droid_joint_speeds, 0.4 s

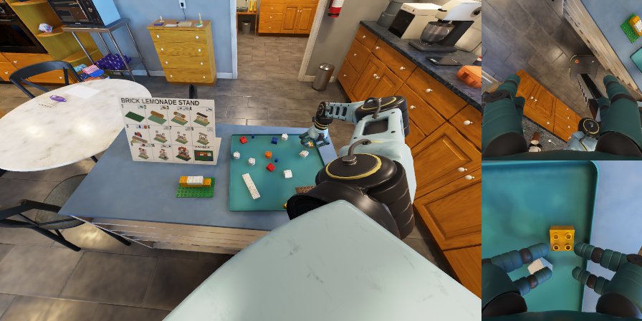R joints 48 83 -88 48 -64 58 -90, 294 -700 26, -1 0 -100, -67 -74 0, 28, tips 19 -22 108, 19 22 108, -19 21 108, -19 -21 108. L joints 2 136 27 86 139 -113 108, 355 352 565, 0 0 -100, 0 -100 0, 112, tips 19 66 131, 19 -66 131, -19 -66 131, -19 66 131. Torso joints 803. Base. Head -41 52. Camera 108 -51 646, 46 -40 -79, -66 -75 0

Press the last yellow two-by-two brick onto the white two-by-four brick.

[-0.03, -0.06, 0.00, -0.08, 0.04, -0.02, -0.04, 0.73, 0.000, -0.003, 0.004, 0.000, 0.004, 0.001, 0.000, 0.004, 0.003, 0.000, -0.004, 0.003, 0.00, 0.00, 0.00, 0.00, 0.00, 0.00, 0.00, 0.00, 0.000, 0.000, 0.000, 0.000, 0.000, 0.000, 0.000, 0.000, 0.000, 0.000, 0.000, 0.000, 0.000, 0.000, 0.000, 0.000, 0.00, 0.00]
